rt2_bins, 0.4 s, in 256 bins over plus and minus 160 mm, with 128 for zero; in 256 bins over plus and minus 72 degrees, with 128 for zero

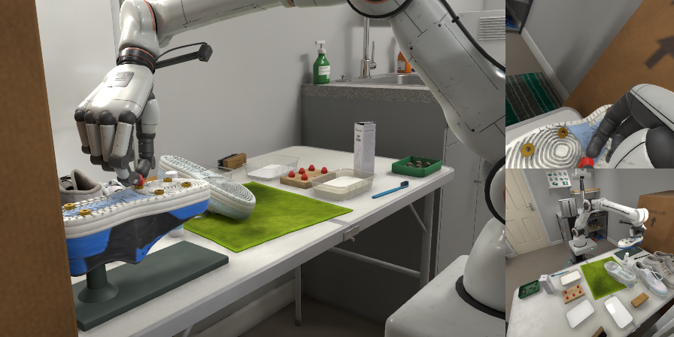R 553 329 859, -3 2 -100, -50 87 3, 2, tips 24 48 155, 26 82 157, 9 62 99, -14 58 88, -30 57 79. Base. Camera -112 767 1072, 66 -71 -24, -74 -67 -3

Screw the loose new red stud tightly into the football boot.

0 129 127 128 128 127 63 255 128 128 128 128 128 128 128 128 128 128 128 128 128 128 128 128 128 128
